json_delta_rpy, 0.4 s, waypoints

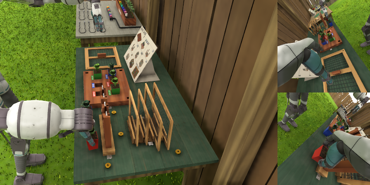R 539 -538 88, 25 3 -97, -11 99 0, 49, tips 21 23 153, 34 92 155, 9 92 154. L 641 455 276, 0 0 -100, -17 99 0, 119, tips 22 14 152, 30 -130 154, 6 -130 154. Base. Camera 570 -1377 939, 18 79 -58, 98 -20 3

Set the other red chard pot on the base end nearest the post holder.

{"right": {"position": {"x": 17.7, "y": 116.2, "z": 85.0}, "rotation": {"roll": 0.1, "pitch": 0.4, "yaw": -1.9}, "grip": 0.29, "thumb": {"thumb_x": 1.0, "thumb_y": 8.0, "thumb_z": -0.9}, "index": {"index_x": -0.4, "index_y": -4.5, "index_z": -0.5}, "middle": {"middle_x": -0.2, "middle_y": -4.6, "middle_z": -1.0}}, "left": {"position": {"x": 0.0, "y": 0.3, "z": -0.4}}, "base": {"forward": 0.2, "left": -0.1, "turn_left": 0.0}}
